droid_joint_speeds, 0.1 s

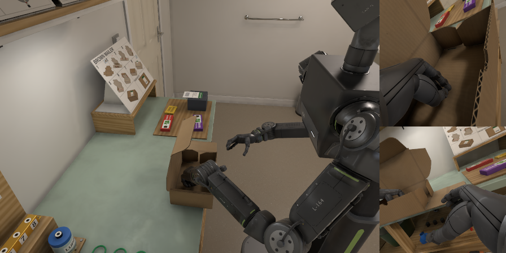R joints -40 6 17 111 107 -42 -32, 312 -204 879, 38 85 -36, 93 -35 15, 66, tips 13 0 105, 17 79 105, 3 79 105, -10 79 102, -23 77 91. L joints 25 22 -48 95 40 -54 0, 481 6 864, -3 -15 -99, -70 71 -8, 0, tips 10 -36 101, 19 -40 104, 2 -40 103, -10 -42 102, -23 -44 92. Torso joints 819. Base. Camera 405 683 1599, 11 -82 -56, -99 -13 -1

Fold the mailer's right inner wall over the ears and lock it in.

[0.28, -0.18, 0.10, -0.77, 0.88, -0.20, -0.63, 0.18, 0.000, 0.000, 0.000, 0.000, 0.000, 0.000, 0.000, 0.000, 0.000, 0.000, 0.000, 0.000, 0.000, 0.000, 0.000, 0.00, 0.00, 0.00, 0.01, 0.00, -0.01, 0.01, 1.00, 0.000, 0.000, 0.000, 0.000, 0.000, 0.000, 0.000, 0.000, 0.000, 0.000, 0.000, 0.000, 0.000, 0.000, 0.000, -0.004, 0.000, 0.000, 0.00]
